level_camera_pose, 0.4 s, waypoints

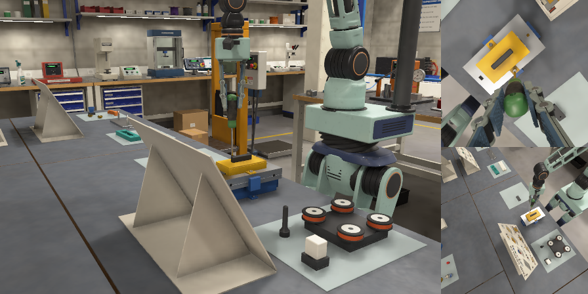R 34 171 1177, 0 100 0, -100 0 -10, 31. Base. Camera 442, 0 26 97, 100 0 0
R509543544500600500400500490031 B500500500

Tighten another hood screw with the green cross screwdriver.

R510543545500600500440500420000
